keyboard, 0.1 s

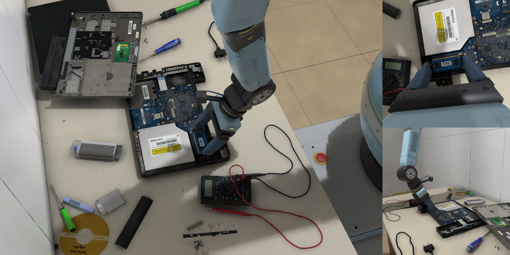R 34 955 620, -49 87 -11, -23 0 97, 78. Camera 994, 0 83 56, 100 0 0

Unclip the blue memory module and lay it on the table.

> f1
